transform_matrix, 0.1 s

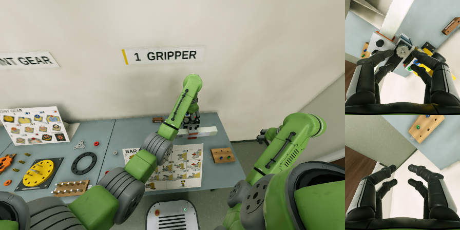R 353 -521 1064, 22 -26 -94, 77 64 0, 24, tips 19 -20 147, 18 20 147, -18 20 147, -18 -20 146. L 553 -148 1069, 7 -6 -100, 85 53 3, 40, tips 19 28 146, 18 -28 146, -18 -28 146, -18 28 146. Base. Camera 111 -9 1611, 65 -6 -76, -9 -100 0
right matrix: -0.604 0.765 0.222 0.353 0.720 0.644 -0.261 -0.521 -0.342 0.002 -0.940 1.064; gripper: 0.024; thumb: 0.019 -0.020 0.147; index: 0.018 0.020 0.147; middle: -0.018 0.020 0.147; ring: -0.018 -0.020 0.146
left matrix: -0.528 0.846 0.069 0.553 0.845 0.532 -0.056 -0.148 -0.084 0.029 -0.996 1.069; gripper: 0.040; thumb: 0.019 0.028 0.146; index: 0.018 -0.028 0.146; middle: -0.018 -0.028 0.146; ring: -0.018 0.028 0.146
base: 0.000 0.000 0.000

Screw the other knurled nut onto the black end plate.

right matrix: -0.604 0.765 0.222 0.353 0.719 0.644 -0.262 -0.521 -0.343 0.002 -0.939 1.064; index: 0.018 0.021 0.147; middle: -0.018 0.020 0.146
left matrix: -0.569 0.820 0.065 0.552 0.818 0.572 -0.051 -0.128 -0.079 0.024 -0.997 1.088; ring: -0.018 0.027 0.146
